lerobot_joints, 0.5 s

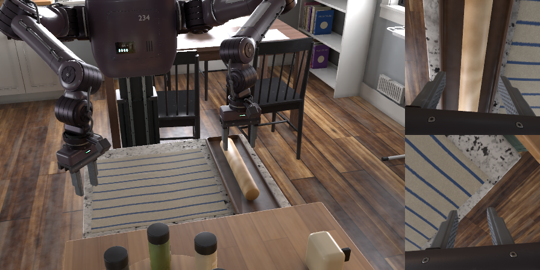R joints 109 18 -129 68 -66 29 93, 606 -176 113, 0 0 -100, 73 -69 0, 40. L joints 118 47 -129 105 -68 13 142, 479 260 106, 0 0 -100, -2 -100 0, 72. Torso joints 757. Base. Camera 1536 -77 727, -86 19 -47, 21 98 -1
{"right_j1.pos": 109.4, "right_j2.pos": 18.2, "right_j3.pos": -128.9, "right_j4.pos": 67.8, "right_j5.pos": -65.9, "right_j6.pos": 29.0, "right_j7.pos": 92.8, "right_grip.pos": 36, "left_j1.pos": 118.3, "left_j2.pos": 47.3, "left_j3.pos": -129.2, "left_j4.pos": 104.7, "left_j5.pos": -68.1, "left_j6.pos": 13.4, "left_j7.pos": 142.5, "left_grip.pos": 66, "t1.pos": 757.3, "forward.pos": 0.0, "left.pos": 0.0, "turn_left.pos": 0.0}

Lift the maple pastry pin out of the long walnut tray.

{"right_j1.pos": 105.4, "right_j2.pos": 14.5, "right_j3.pos": -128.3, "right_j4.pos": 59.6, "right_j5.pos": -66.5, "right_j6.pos": 29.6, "right_j7.pos": 78.6, "right_grip.pos": 36, "left_j1.pos": 116.5, "left_j2.pos": 47.2, "left_j3.pos": -129.8, "left_j4.pos": 104.4, "left_j5.pos": -66.5, "left_j6.pos": 12.0, "left_j7.pos": 142.5, "left_grip.pos": 66, "t1.pos": 757.3, "forward.pos": -0.1, "left.pos": 0.0, "turn_left.pos": 0.0}
